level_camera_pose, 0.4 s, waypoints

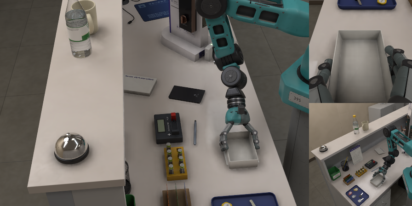R 215 1113 1129, 1 62 -79, -100 -7 -7, 93, tips 0 -56 122, 19 48 123, 0 53 123, -19 52 123. Camera 1894, -3 63 77, 100 5 0
R554778532501562421400493493093t500500500i500500500m500500500r500500500

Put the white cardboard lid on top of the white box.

R554778532501562421400493493106t500494500i500512500m500507500r500508500
